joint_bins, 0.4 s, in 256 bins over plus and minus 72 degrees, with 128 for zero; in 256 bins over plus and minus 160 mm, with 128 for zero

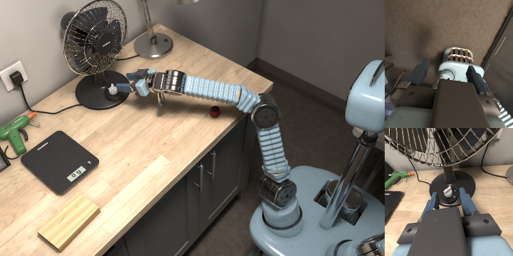R joints 13 -11 -31 70 -55 44 37, 240 -778 1014, 19 -90 -39, -98 -20 0, 52. L joints -23 12 2 62 -20 114 18, 425 202 932, 0 0 -100, 0 -100 0, 94. Torso joints 235. Camera 899 99 2006, -49 -42 -76, -64 76 -1

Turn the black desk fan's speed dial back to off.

127 135 118 123 141 124 122 130 128 128 128 128 128 128 128 255 128
